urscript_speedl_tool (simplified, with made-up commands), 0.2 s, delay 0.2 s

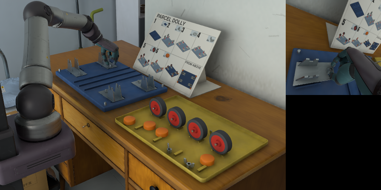R -156 613 1604, 0 100 7, 100 -1 9, 8, tips 10 32 123, 17 65 125, 7 44 65, -10 42 58, -22 41 53. Base. Camera 661, 0 44 90, 100 0 0

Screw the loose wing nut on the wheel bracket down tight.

speedl(in_tool([0.000, 0.000, 0.000, -0.02, 0.01, 0.27]), a=5)
rq_move(247)
set_thumb([-0.001, 0.015, -0.006])
set_index([0.000, -0.016, -0.005])
set_middle([0.000, 0.000, -0.008])
set_ring([0.000, 0.005, -0.007])
set_little([-0.002, 0.003, -0.010])
set_base([0.000, 0.000, 0.00])
